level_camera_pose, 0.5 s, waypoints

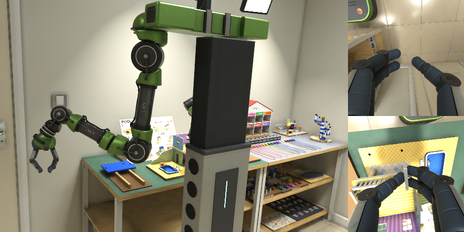R 152 481 1709, -9 99 -7, -83 -12 -54, 0, tips 0 -8 145, 12 8 146, -12 7 146. L -513 472 1156, 0 100 0, -91 0 -41, 18, tips 0 18 146, 12 -17 147, -12 -17 147. Base. Camera 680, 1 19 98, 100 -5 0
R538620677491599493417488446000t500500500i500500500m500500500 L372618539500600500409500459018t500500500i500500500m500500500 B500500500

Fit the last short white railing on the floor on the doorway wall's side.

R538620677490599493417488445000t500513495i500489495m500486493 L372618539500600500409500459017 B500522500
